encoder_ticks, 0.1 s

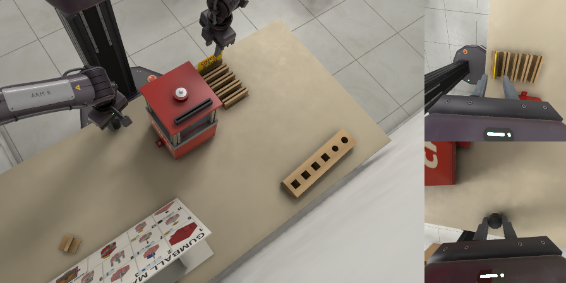R joints 82 40 -126 121 -56 -25 -27, 290 -153 818, 0 0 -100, 23 -97 0, 30. L joints 107 56 -126 131 -68 -3 -112, 319 217 933, -8 0 -100, 100 -5 -8, 34. Torso joints 789. Base. Camera 767 -237 1783, -23 27 -93, 64 77 7
2987,2499,616,3430,1406,1761,1737,30,3260,2680,612,3536,1271,2012,773,34,789,0,0,2048

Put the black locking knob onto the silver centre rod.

3013,2509,631,3460,1375,1778,1756,0,3260,2680,611,3536,1271,2012,773,34,789,0,0,2048
